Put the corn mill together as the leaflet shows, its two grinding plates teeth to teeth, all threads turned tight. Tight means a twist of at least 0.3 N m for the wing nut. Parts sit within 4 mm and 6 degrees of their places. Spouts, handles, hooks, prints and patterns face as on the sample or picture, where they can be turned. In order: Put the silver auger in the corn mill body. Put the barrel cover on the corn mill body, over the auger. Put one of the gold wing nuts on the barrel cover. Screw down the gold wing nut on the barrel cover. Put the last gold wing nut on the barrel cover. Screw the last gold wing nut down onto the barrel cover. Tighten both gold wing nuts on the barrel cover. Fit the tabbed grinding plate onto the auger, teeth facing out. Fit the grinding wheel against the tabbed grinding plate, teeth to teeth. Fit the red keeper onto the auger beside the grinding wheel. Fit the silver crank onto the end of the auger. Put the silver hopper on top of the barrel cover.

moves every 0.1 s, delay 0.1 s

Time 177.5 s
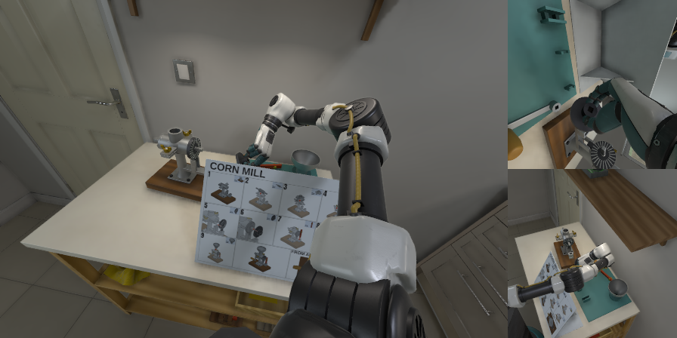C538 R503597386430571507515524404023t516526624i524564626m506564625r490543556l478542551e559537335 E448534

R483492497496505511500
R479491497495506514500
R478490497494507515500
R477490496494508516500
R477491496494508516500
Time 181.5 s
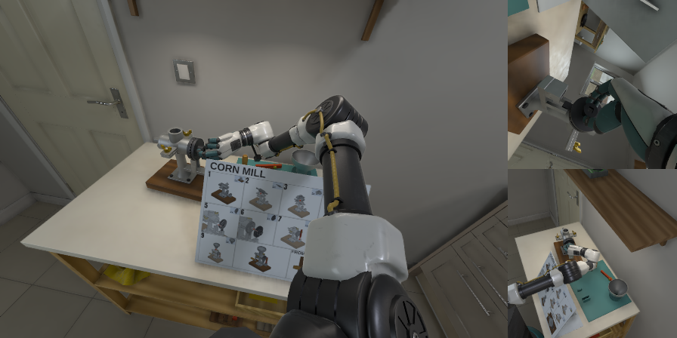C538 R464591387405523523476499403023t515526624i524564625m505564625r490543556l478542551e548538339 E448534

R498497498
R499497498
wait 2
Rt500518495i499491497m500491496
Rt500501500i500499500m500499500
Rt500498500i500502500m500502500
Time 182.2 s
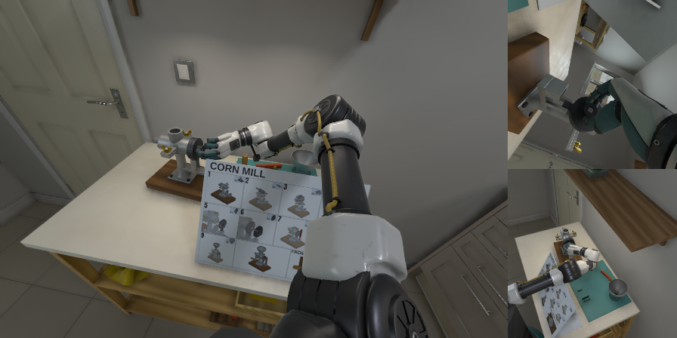C538 R463591387405523523476499403024t515525624i524564625m505565625r490543556l478542551e547538339 E448534

R500498498t500496500i499504500m500504500
Rt499492500i500511500m500511500r500499502l500499501
Rt499488499i500516499m500513500r500498504l500500503
Rt500492500i500511500m501510500r500499503l500499503
Rt500497500r500499506l501497504
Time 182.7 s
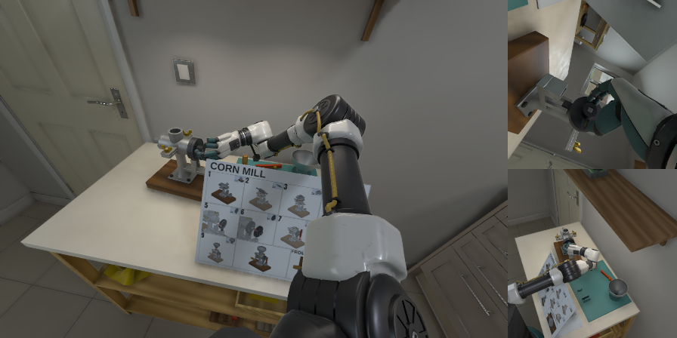C538 R463591387405523523476499403051t515513624i524580625m506578625r490541559l478541554e547538340 E448534

Ri500499500l501498505
Ri500499500r500499505
R501498498t500501500r500500502
R504497497r500500502l501500502
R508497496
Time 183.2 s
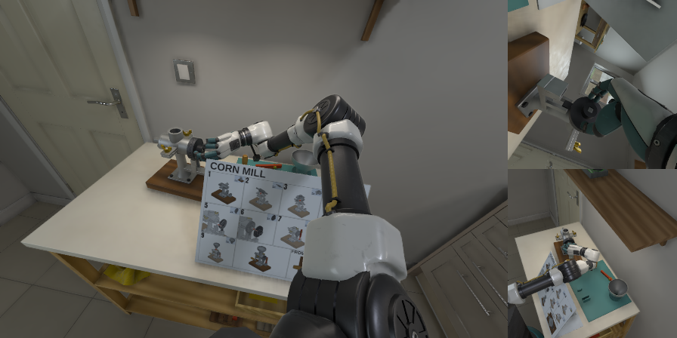C538 R464591387405523523476499403051t515514624i524579625m506579625r490540565l478539558e548538339 E448534

R513496494
R517496494
R517496494
R514496494
R510497495
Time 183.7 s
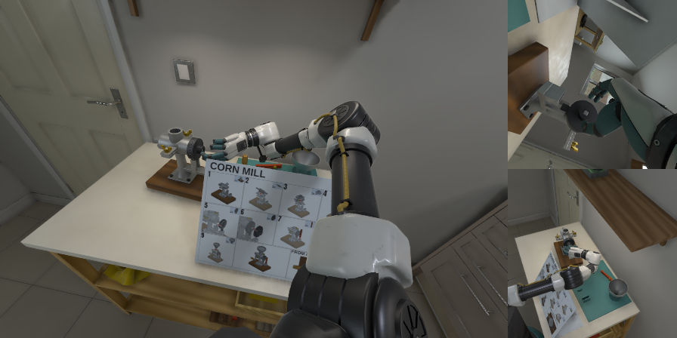C538 R471590385405522523476499403050t515514624i524579625m506579625r490541566l479539560e558541337 E448534

R506498496
hold
hold
hold
Ri499501500m500499500
Rt500494501i498508501m499490497
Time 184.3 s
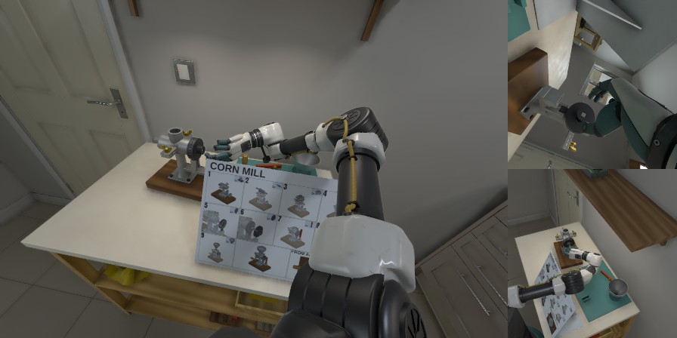C538 R473590385405523523476499403050t515514624i524579625m506579625r490541566l479539560e560542336 E448534

Rt500485501i495517501m499471479
Rt500478500i494522499m500466459
Rt501480498i494518497m500478460
Ri498509498m500492475
Ri498503499m501498490
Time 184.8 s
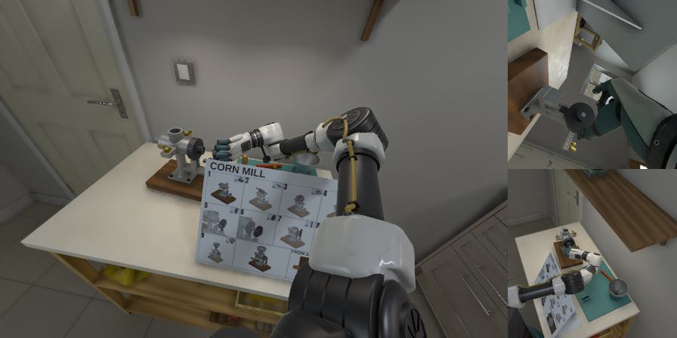C538 R473590385405523523476499403068t515491624i517604624m506544584r490541566l479539560e560542336 E448534

Rm501499494
Rm501500495
R501498498501499500500t499511501i499489501
R502500497504497499500
R504502495508492498500t500514501i500487501
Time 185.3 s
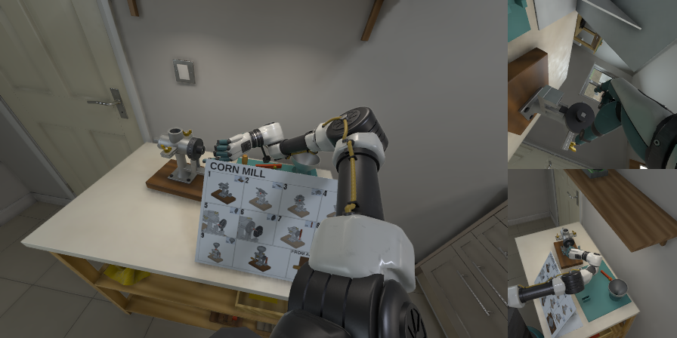C538 R473590384405523522478502402058t515497624i515596625m506543575r490541566l479539560e560542337 E448534

R506505493512486496500t500512500i500488500
R508508492516482495500t500510500i500494500
R509510492518479495500t500505500i500495500
R509511492519478494500t500503500i500496500
R509511493519477494500t501512499i501486499m500500498r500500498l500501498
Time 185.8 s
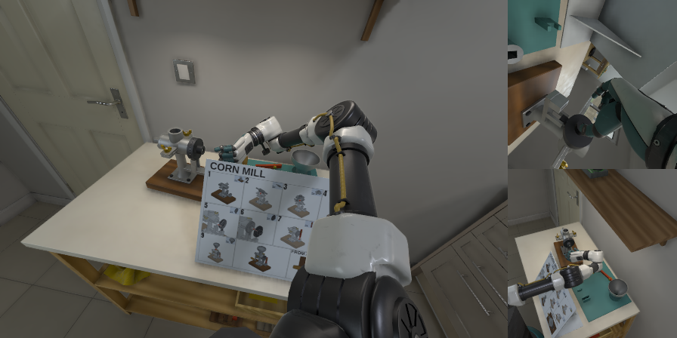C538 R477595381404527500508527404041t515509625i515586625m507543575r490541566l479539560e550539339 E448534

R509510495519476494500t500504500i500495500m500500499r500499500l500500499
R508511496519476494500t500499500i500502500m499500500l500500501
R508511497518475494500m500500501r500500501l500500501
R509511499517476494500t500496500m500500501
R510511501517475493500
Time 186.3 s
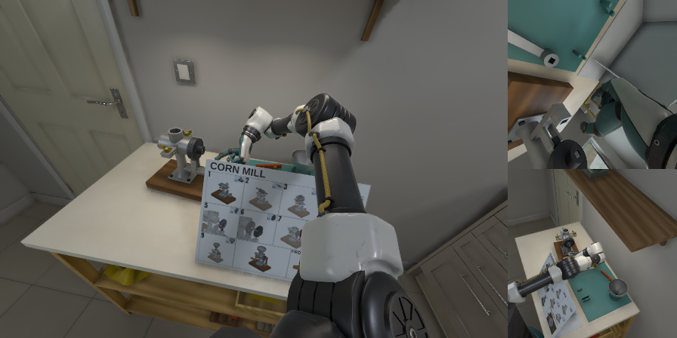C538 R482603378415542470551554432037t515511625i515582625m506543574r490540566l479539560e539537341 E448534

R511510503517475493500
R513509504516475494500
R515508506515475494500
R517507508515474493500
R518506511514474493500
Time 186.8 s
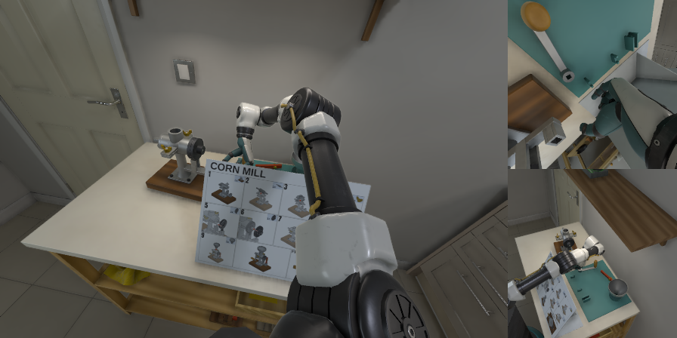C538 R490610381440563450578559481038t515510624i515583625m506543574r490540566l479539559e532534341 E448534

R520504513513474493500
R522503514512474493500
R523501516512473493500
R523500517512473493500
R524500519511473493500
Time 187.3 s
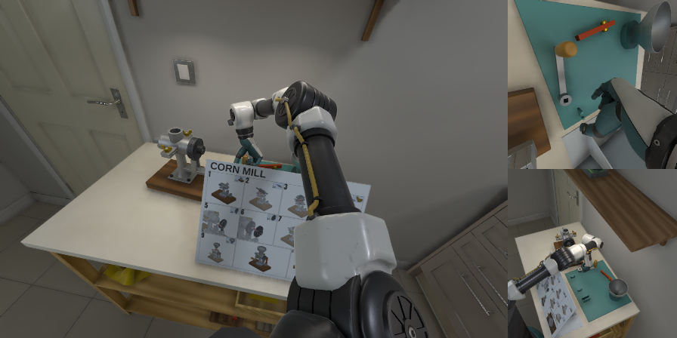C538 R505614390480582446580545540038t515510624i515583625m506543574r490540566l479539559e530531340 E448534

R525501520511473493500
R525501521511473492500
R524501522510473492500
R524501523510473492500
R525502523510473492500
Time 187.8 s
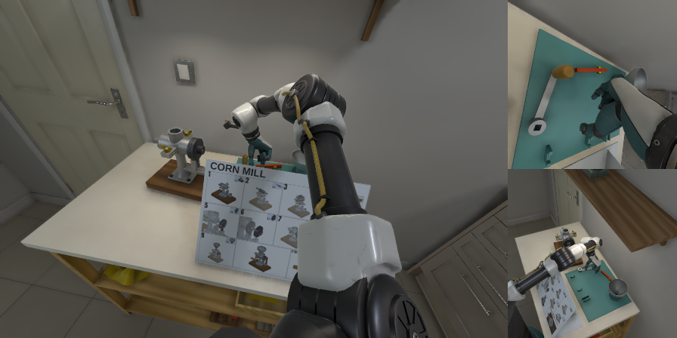C538 R518615402513590460556527578038t515510624i515583625m506543574r490540566l479539559e535529339 E448534

R525503523509473492500
R525504524509473491500
R525505524509474491500
R525506524509475492500
R523507521508477493500
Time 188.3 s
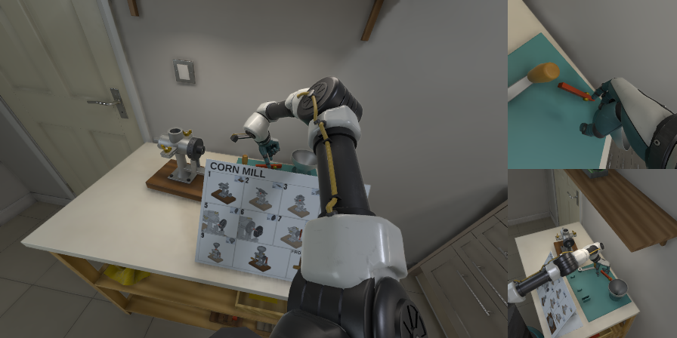C538 R533618417541590489513507599038t515510624i515583625m506543574r490540566l479539559e545531338 E448534

R518506516506482494500
R512504510504488496500
R507501504502494498500
R503499500501497499500
R501498499
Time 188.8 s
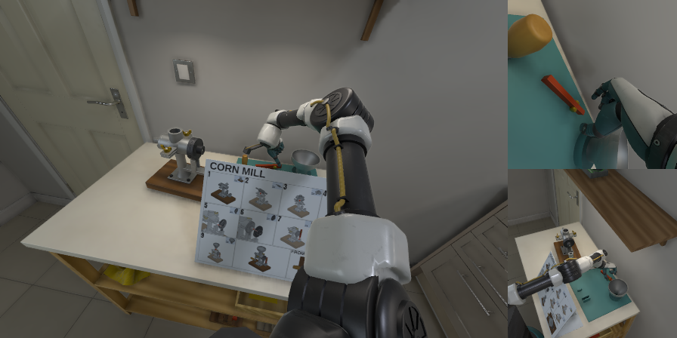C538 R540622425549587507488499599038t515510624i515583625m506543574r490540566l479539559e549534338 E448534

hold
hold
hold
R502501498t500506500i500495500
R503505498
R504510499i500495500
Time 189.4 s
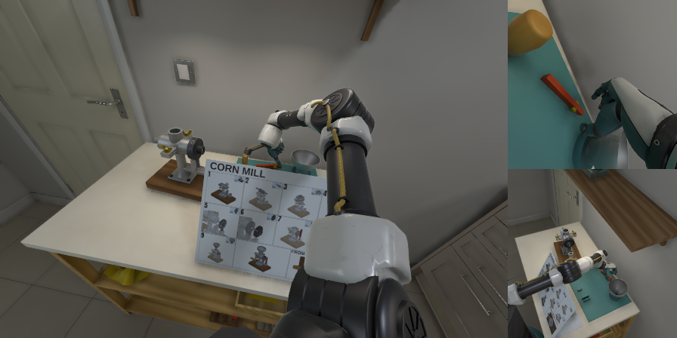C538 R541623425549587507488499599033t515514624i515579625m506543574r490540566l479539559e549535338 E448534

R505513499t500504500i500495500
R505513499t500503500i500495500
R504511499t500503500i500496500
R503508498t500504500i500496500
R502504498t500504500i500496500
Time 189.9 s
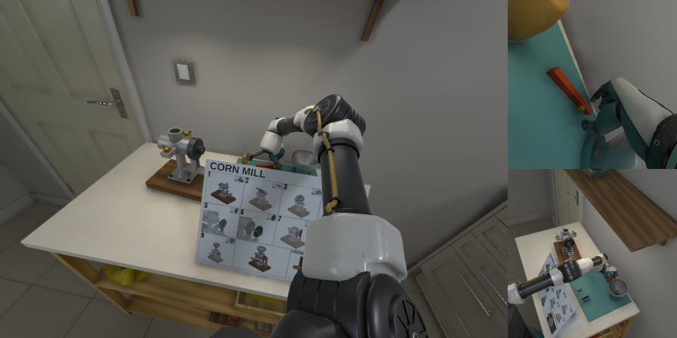C538 R543630426549587507488499599025t515518624i515574625m506543574r490540566l479539559e546538340 E448534

Rt500504500i500496500
Rt500504500i500496500
R501498497t500504500i500496500
Rt500505500i500496500
Rt500505500i500496500
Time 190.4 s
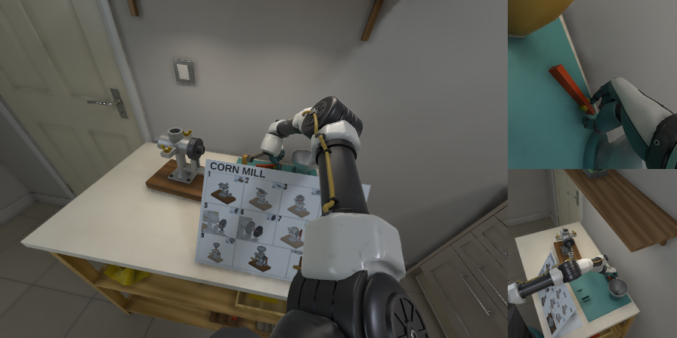C538 R543631426549587507488499599016t515525625i516567625m506543574r490540566l479539559e546539340 E448534

Rt500505500i500496500
Rt500505500i500496500
Rt500505500i500495500
Rt500505500i500495500
Rt500505500i500495500
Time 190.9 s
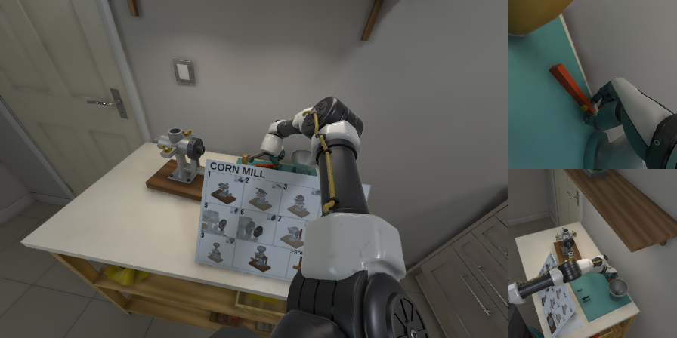C538 R543631426549587507488499599006t515532625i516561626m506543574r490540566l479539559e546539340 E448534

Rt499505500i500495500
Rt499505500
Rt500504498i501495498m500500499
Rt501509496i501491496m500500497r500500497l500500498
Rt502513495i503487495l501500497
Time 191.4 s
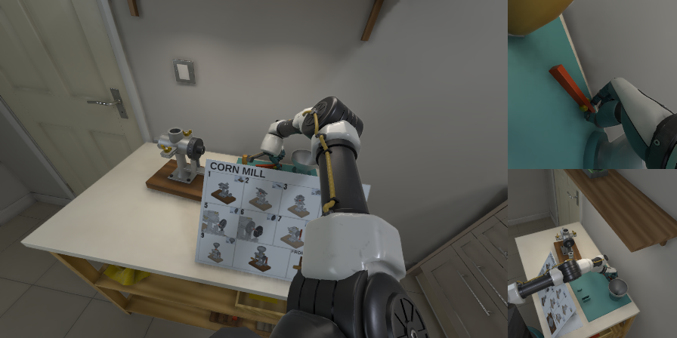C538 R543631426549587507488499599001t515535625i516558626m506543574r490540566l479539559e546539340 E448534

Ri502488496m500500497r500500497
Rm500500497r500500497l501501497
Rm500500497r500500497
Rm500500497l500500498
R500497498i502489496m500500497r500500497l500500498
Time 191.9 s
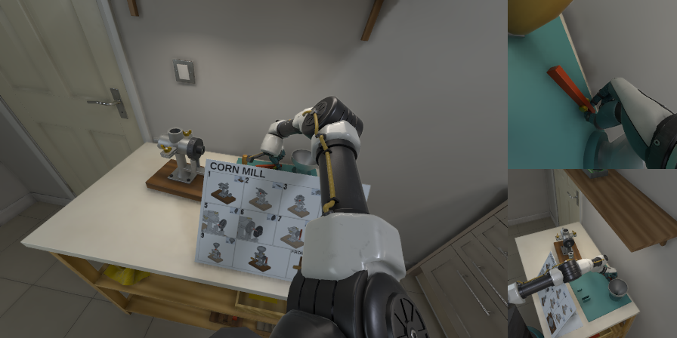C538 R543631426549587507488499599000t515535624i516557625m506544568r490540560l479540555e546539340 E448534

hold
Rm500500497r500501497l500501498
hold
Rm500500497l500501498
R500495497500500501500t502510497i501491497m500501498r500501499
R499491497500500502500t502509497i501493497m500501498l500501499
R499485497499500505500t501508498r500501499
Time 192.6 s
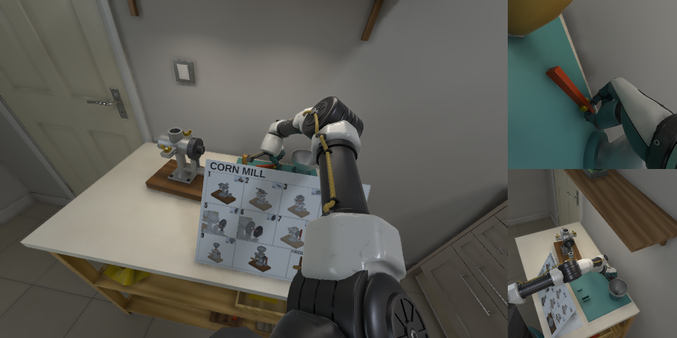C538 R543631425548587507488499599001t515535624i516557625m507544564r490541557l478541551e548538339 E448534

R499477497499500508500t501507498i501494498r499501499
R498473497499500510500i500494498
R495471496499500512500i500495499m500500501r500501501l501500501
R493471496498500514500t501506498r500500501l501499501
R490472496498500515500m500500502
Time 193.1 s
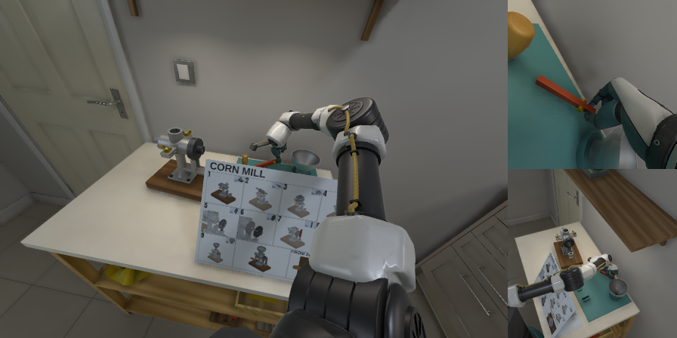C538 R540618425530595505488499599001t516535624i516558626m507545564r490543557l478542552e563538334 E448534

R488474495498500515500r500500501l500499501
R485476494498500515500t500505499
R484476494498500514500r500500501
R483476495498500512500m500499501
R485477495499500509500
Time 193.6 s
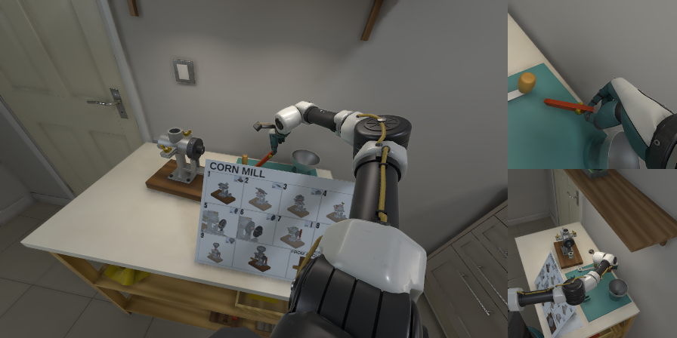C538 R532607424506600502488499599002t516535624i516558626m507545565r490542558l478541553e571542331 E448534

R488479495
R492484495500500502500
R496489497
R499494497
R500497497t500503499i501497499l501500501
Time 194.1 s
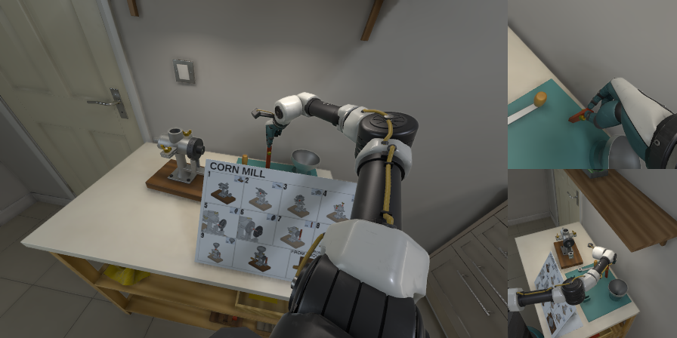C538 R527599423500600501488499599000t516539623i517553624m507544566r490542558l478541553e571540331 E448534

R500499498
Rt499501501i500499501m499500509r500498508l501498507
hold
Rt499501501m500500507l500499505
R501498498t500503500i500497500
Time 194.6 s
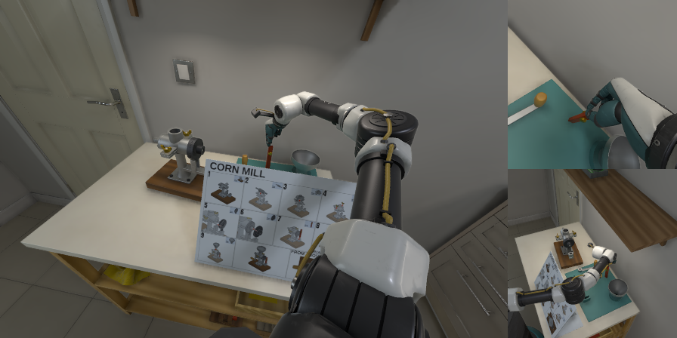C538 R526599423500600501488499599000t515540624i516553625m506543574r490540565l479539559e570539331 E448534

Rt500503499i500496499m500500499r500500499l500500499
Rt501506498i501493498m500500497r500500497l501500497
Ri501493497
R500497497t501504499i501495499m500500497r500500497l501500497
R500494497t500504499m500500497r500501497l500501498
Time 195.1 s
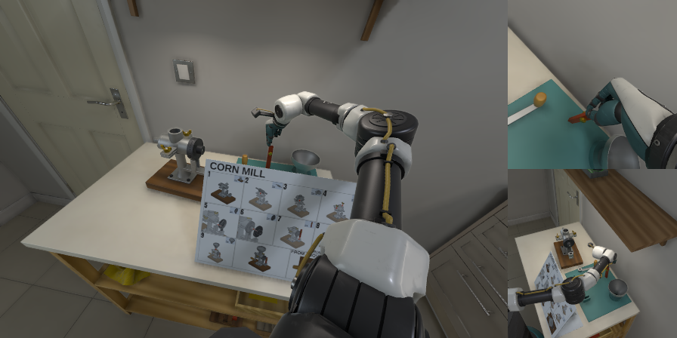C538 R527599423500600501488499599000t515541624i517552626m506544571r490540563l479539557e571540331 E448534

R500494498m500500497
Rl500501499
hold
hold
hold
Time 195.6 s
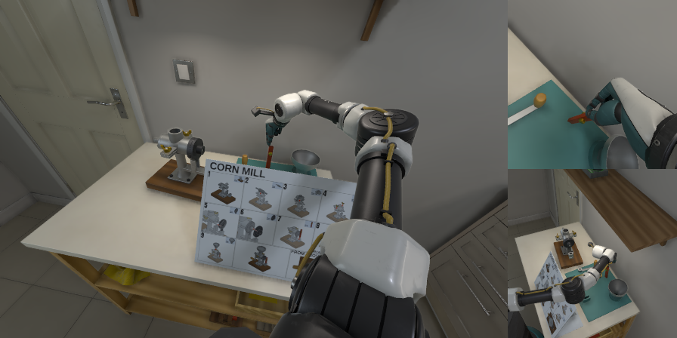C538 R526598423500600501488499599000t515541624i517552626m506544568r490541561l479540555e570539330 E448534

hold
R501497497500500499500t500502499i500499499
R501497497501501497500t500493500i499508501m500500503r500500502l500500502
R501497496501502494500t500485500i498518501m500500505r500498503
R502497496501503491500t500483500i499518500m500500505r500498503
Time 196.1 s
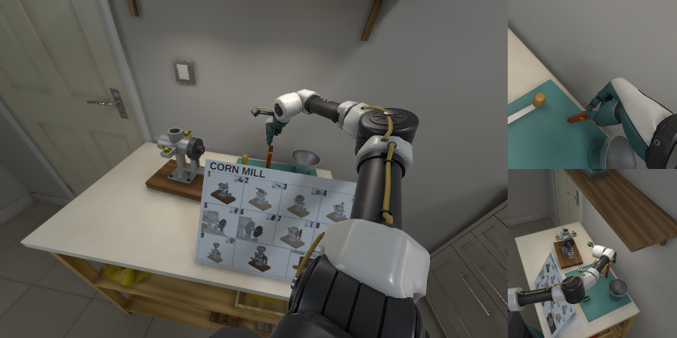C538 R527598423503600502489499599000t515538624i516556626m506543570r490541562l479540556e569537331 E448534

R503497496501503488500i499512499m500500502r500500502l500500502
R503497497501503488500m500500501r500500502
R503497497501503490500m500500501
R503497497501503492500r500501501l500499501
R502497497501502495500r500501501
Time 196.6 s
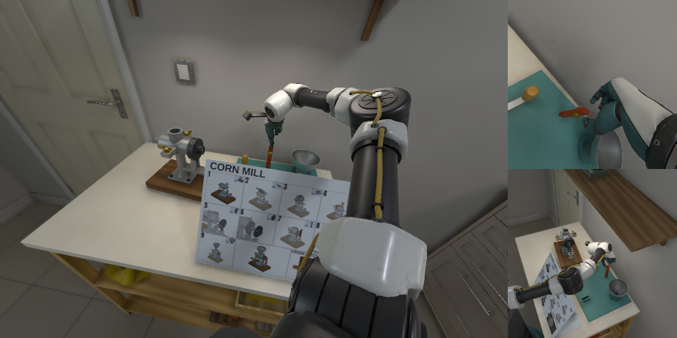C538 R529597423522598502494499600019t515523624i515571625m506543574r490539565l478540558e562529332 E448534

R501498498500501497500t500501500
Rt500501500l501500501
hold
hold
hold
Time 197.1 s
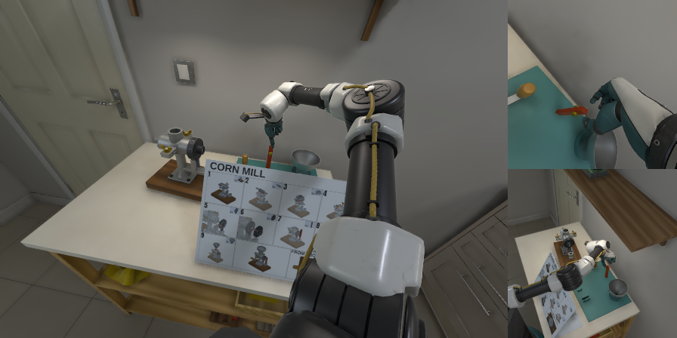C538 R530597422526597502496499600019t515523624i515571625m506543574r490540566l479539560e560528332 E448534

hold
R500500498500499500500t500502500i500498500
R500503498t501507499i501493499m500500498r500500498l500500499
R501507498500499500500t500503500i500497500m500500499r500500499
R500509498501498500500t501509498i501491498m500500498r500500498l500500498
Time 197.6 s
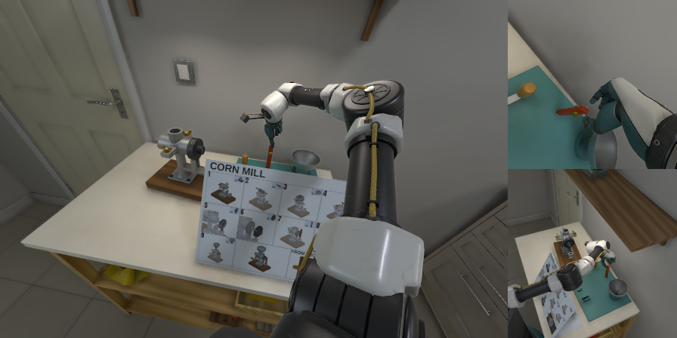C538 R530599422526597502495499600013t515527624i516567625m506543573r490540565l479539559e560528333 E448534

R500510498t499497501i499503501m500500501r500500501l500500501
R500509498500499500500
R500506498t499495501i499505501
R500503498t500498500
hold
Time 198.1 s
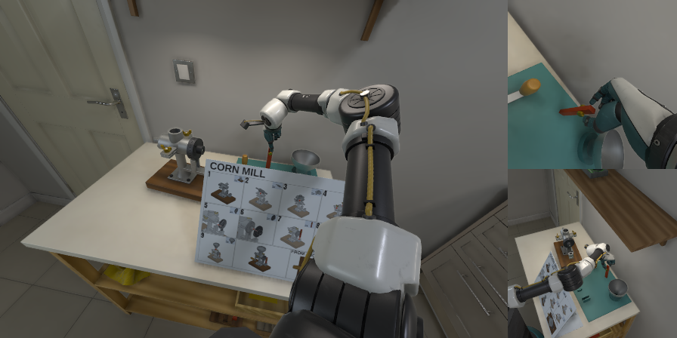C538 R529604423526597503493499600016t515526624i515569626m506543574r490540566l479539560e560530333 E448534

hold
hold
hold
Rt500505500i500495500
hold
Ri500495500
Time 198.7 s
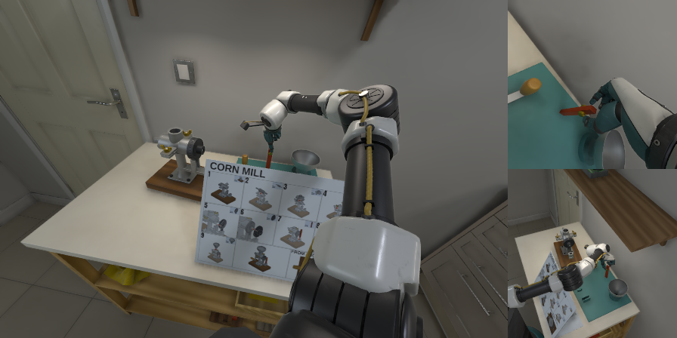C538 R529604423526597503493499600013t515527624i515567626m506543574r490540566l479539560e560530333 E448534

Rt500504500i500495500
Rt500503500i500495500
Rt500504500i501495500
Rt500504500i501494500
Rt500504500i501494500
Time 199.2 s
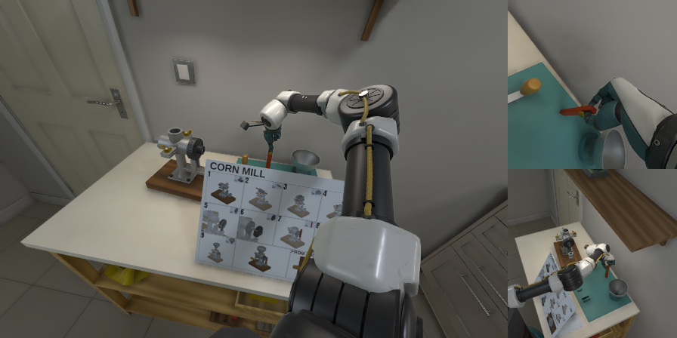C538 R529604423526597503493499600003t515533624i516559626m506543574r490540566l479539560e560530333 E448534

Rt500501500i500498499
Rt501507498i501492497m500500499r500500499l500500499
Rt501514495i502486494m500500497r500500497l500500497
Rt502517494i503483493l501500497
Rm500500497r500500497
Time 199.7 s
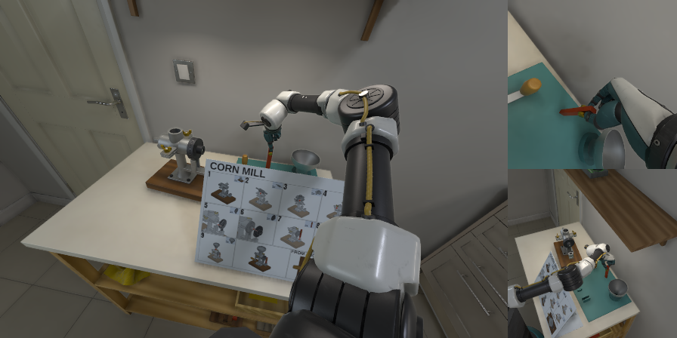C538 R529604423526597503493499600000t515535624i516557626m506544572r490540564l479539558e560530333 E448534

Rt501517494i503482493m500500497r500500497l501501498
Rm500500497l500500498
Rm500500497r500500497l500500498
Rt502517494i503483493m500500497r500500497l500500498
R501497498
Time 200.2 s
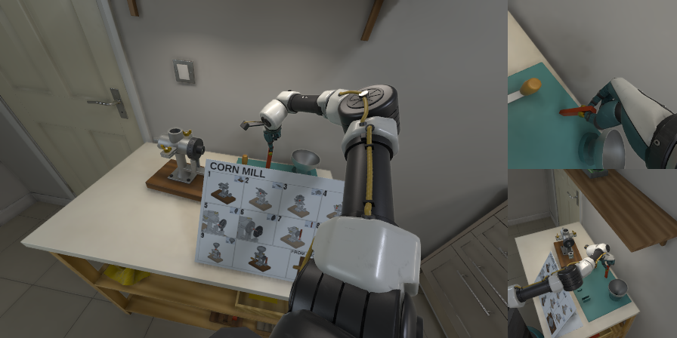C538 R529604423526597503493499600000t515535624i516556625m507544567r491540560l479540554e560530333 E448534

R501493498m500500497r500501497l500501498
R500488498
R500483497500502501500
R499480497500505503500m500501498r499501499l500501498
R498482498501508505500
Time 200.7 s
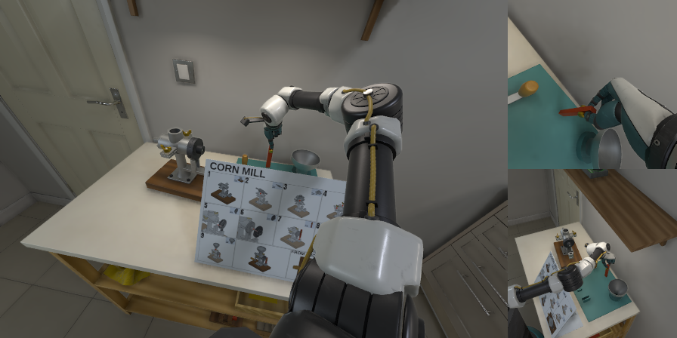C538 R529599422524597502496499600000t515535624i516556625m507544564r490541557l479541552e561529332 E448534

R498485498501511506500
R498490498501514507500r500501499
R498493497501516508500
R498494497502516508500
R497494497502516508500
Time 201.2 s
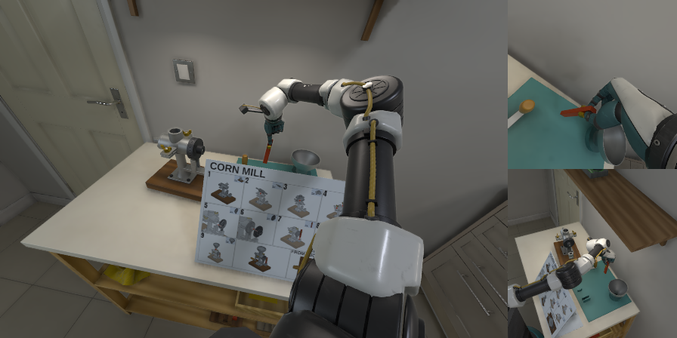C538 R528595422511599500522498597001t515535624i516556625m507545563r490542556l478542551e558526332 E448534

R497494497501516509500
R497494497501517509500
R497494496502517508500
R496494496502516508500
R497494496501516509500
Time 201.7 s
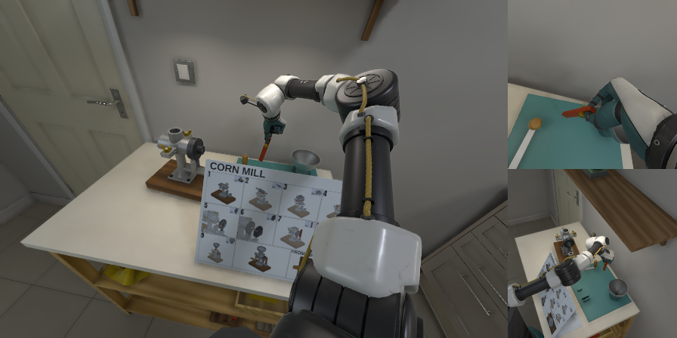C538 R525594422495600502551501586001t515535624i516556625m507545563r490542556l478542551e555524332 E448534

R497495496501516508500
R497495495501517508500
R496495495501517508500
R496494495501516509500
R496495494501516509500
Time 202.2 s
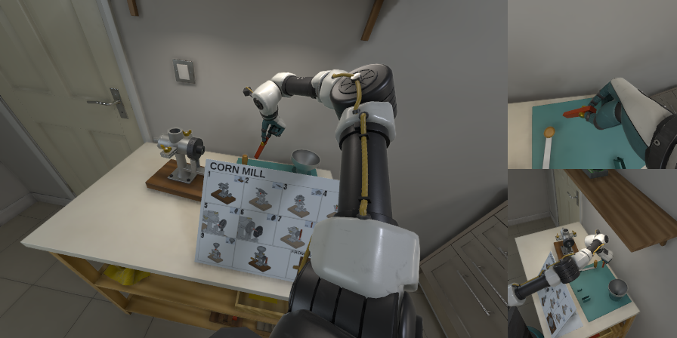C538 R522592421481598508574509566001t515535624i516556625m507545563r490542556l478542551e553522333 E448534

R496495493501516508500
R495495493501516508500
R495495493500516508500
R495495493500516508500
R495495493501516508500
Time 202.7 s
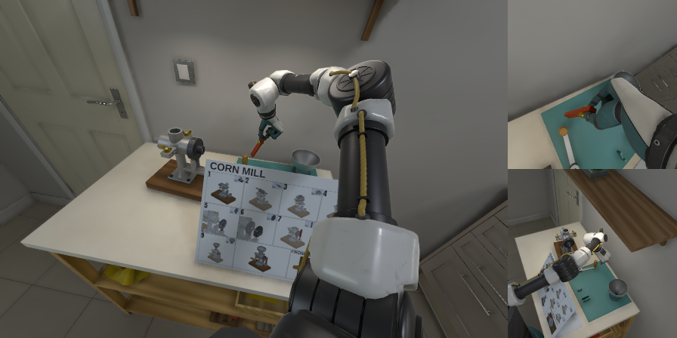C538 R519591418470594517589521541001t515535624i516556626m507545563r490542556l478542551e551521333 E448534

R495495492501516508500
R494495492500516508500
R494495491500517508500
R494496491500517508500
R494495490500517508500
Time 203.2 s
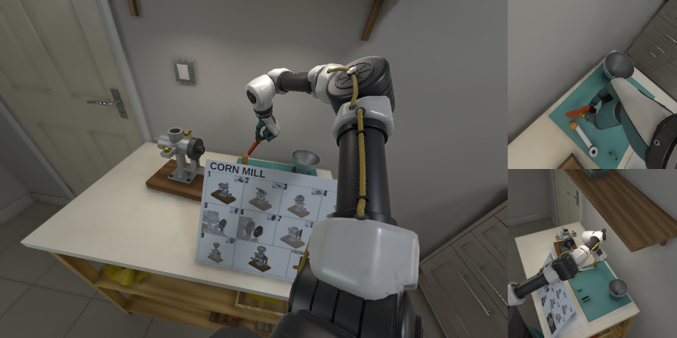C538 R516590415463589528593534513001t515535624i516556625m507545563r490542556l478542551e550520332 E448534

R494495490500517508500
R493495490500517509500
R493496489499517509500
R493495489499517508500
R493495489500517508500
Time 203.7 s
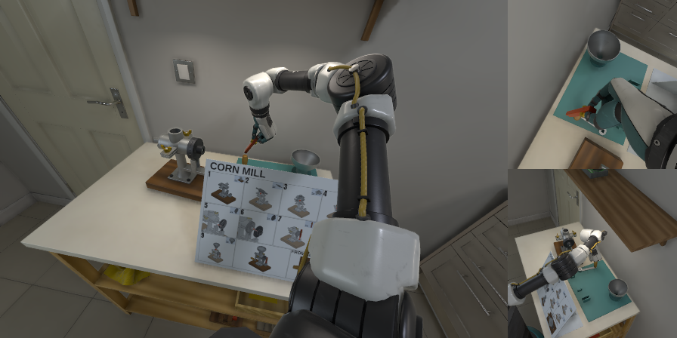C538 R511588411461583541584549480001t515535624i516556625m507545563r490542556l478542551e550519332 E448534

R492495489500517508500
R493496489499517508500
R493495490499517508500
R493495490499517508500
R492495489499517508500
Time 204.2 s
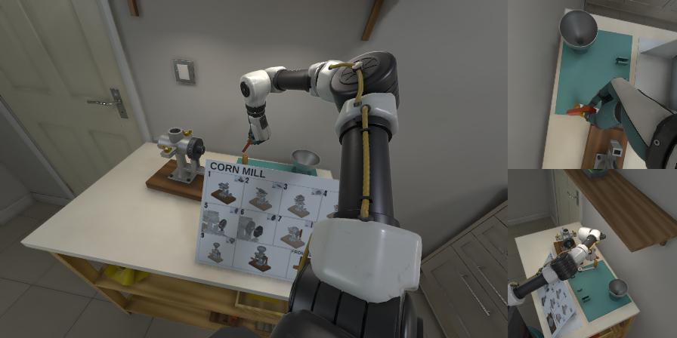C538 R508587407464578551568559456001t515535624i516556625m507545563r490542556l478542551e551518331 E448534

R492495489498517508500
R492495489498517509500
R492495490499517508500
R492495490499517508500
R492495490498517508500
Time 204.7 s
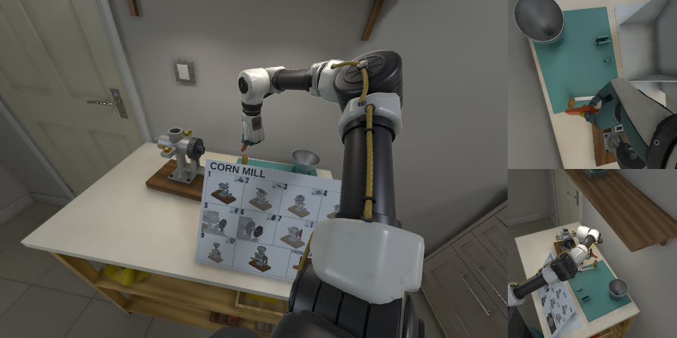C538 R503585402472575560538566435001t515535624i516556625m507545563r490542556l478542551e552517331 E448534

R492495490498517508500
R492495491498517508500
R492494491498517508500
R492494491498517507500
R491495491498517507500
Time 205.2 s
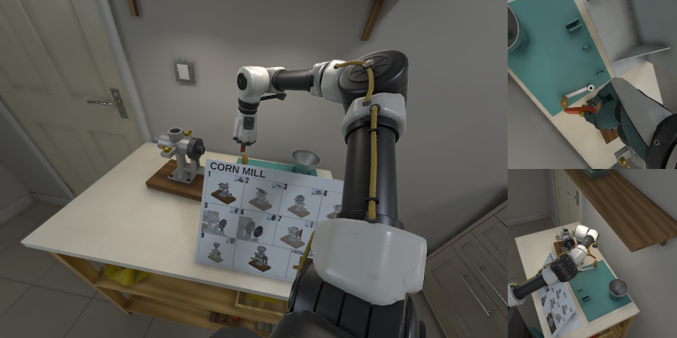C538 R498584398482575564505566425001t515535624i516556625m507545563r490542556l478542551e554517330 E448534

R491495491498517508500
R492494491498517508500t502518493i503484494r500501500
R492494492498517508500
R491494492497517508500
R491494492497517508500
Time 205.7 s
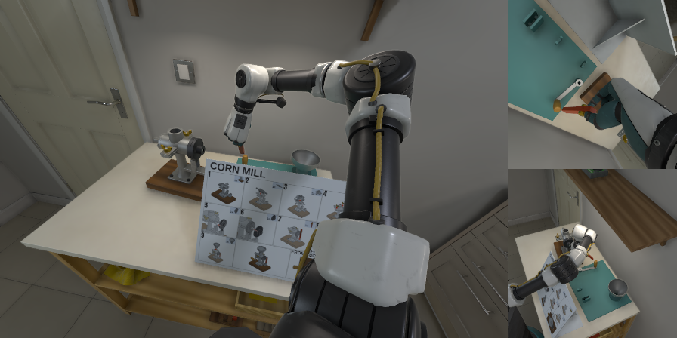C538 R494582395491576565474561425001t516535624i517557626m507545563r490543556l478542551e555517329 E448534

R491494492497517507500
R491494492497517507500
R491493493497517507500
R491493493497517508500
R491494493497517508500
